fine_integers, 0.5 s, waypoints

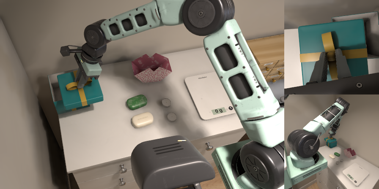R 692 292 186, -8 40 -91, 99 17 -1, 17. Camera 99 298 1016, 50 -21 -84, -28 -96 7
69182,29230,18558,-18008,-21359,-3672,1712

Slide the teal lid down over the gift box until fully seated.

75658,33593,16158,-18024,-21357,-3748,969
